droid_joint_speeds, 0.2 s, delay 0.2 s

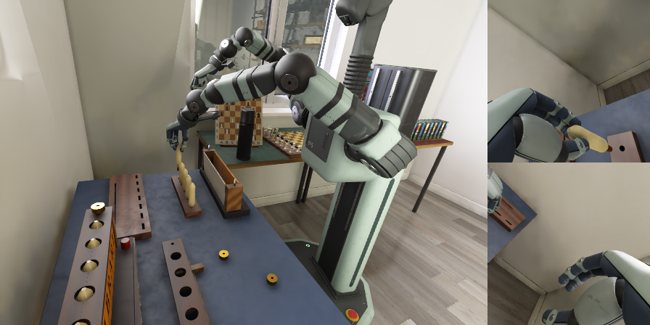R joints 168 55 39 103 70 -19 -49, 473 -350 290, -1 0 -100, 100 1 -1, 33, tips 13 16 105, 20 62 106, 6 62 105, -8 33 56. L joints 128 -14 40 69 12 -24 -30, 565 -142 140, 0 0 -100, -66 75 0, 12, tips 12 -27 104, 18 -53 106, 3 -50 104, -8 -34 56. Torso joints 505. Base. Camera 562 669 463, -25 -88 -41, -97 23 10

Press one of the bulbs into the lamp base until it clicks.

[0.00, 0.00, 0.00, 0.00, 0.00, 0.00, -0.01, 0.59, 0.000, 0.000, 0.000, 0.000, 0.000, 0.000, 0.000, 0.000, 0.000, 0.000, 0.000, 0.000, 0.47, 0.64, 0.02, 0.95, -0.28, 0.05, -0.29, 1.00, 0.000, 0.000, 0.000, 0.000, 0.000, 0.000, 0.000, 0.000, 0.000, 0.000, 0.000, 0.000, 0.000, 0.000, 0.000, 0.00]
